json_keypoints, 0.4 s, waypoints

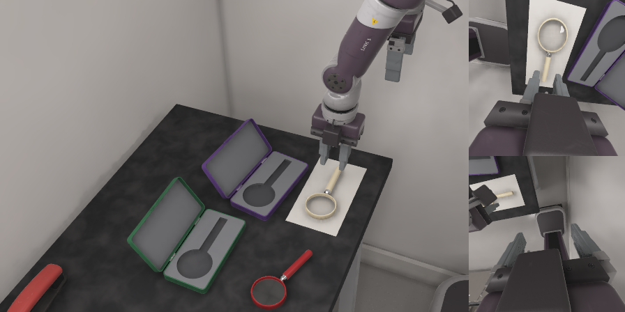R 413 -6 235, 0 0 -100, 0 -100 0, 94. L 487 166 82, 4 0 -100, 100 0 4, 30. Camera 232 1000 908, 38 -63 -68, -89 -44 -8
{"right": {"points": [413.6, -5.4, 354.9, 413.2, 51.4, 234.8, 413.3, -62.6, 235.0]}, "left": {"points": [482.9, 165.9, 201.6, 512.5, 165.9, 82.7, 462.4, 165.8, 80.8]}}

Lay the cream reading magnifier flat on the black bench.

{"right": {"points": [413.8, -4.7, 354.8, 413.6, 52.1, 234.7, 413.7, -61.9, 234.9]}, "left": {"points": [483.8, 165.8, 243.6, 512.4, 166.0, 124.4, 462.3, 166.0, 123.0]}}
